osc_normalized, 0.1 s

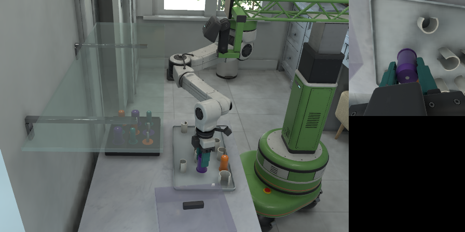R 535 560 85, 0 1 -100, 31 -95 -1, 37. Base. Camera 678 1599 929, -2 -85 -53, -100 1 3

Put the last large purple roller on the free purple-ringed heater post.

[0.085, -0.095, 0.053, 0.000, 0.000, 0.000, 1.00, 0.000, 0.000, 0.000]
